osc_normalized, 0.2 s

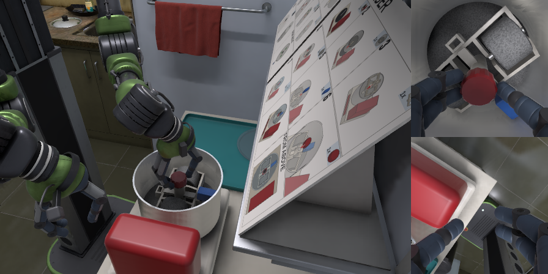R 386 -367 1082, 0 0 -100, -71 -71 0, 35, tips 0 -27 145, 12 25 146, -12 25 146. L 484 -139 1012, 0 -1 -100, 63 78 0, 37, tips 0 28 146, 12 -27 147, -12 -26 147. Base. Camera 729 -591 1556, -28 72 -63, 93 36 0

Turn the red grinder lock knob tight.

[0.002, -0.001, -0.001, 0.000, 0.000, 0.000, 0.44, 0.000, 0.000, 0.000, 0.000, 0.000, 0.000, 0.000, 0.000, 0.000, 0.002, -0.003, -0.001, -0.005, 0.002, -0.450, 0.70, 0.000, -0.030, -0.007, 0.000, 0.026, -0.004, 0.000, 0.023, -0.003, 0.000, 0.000, 0.000]
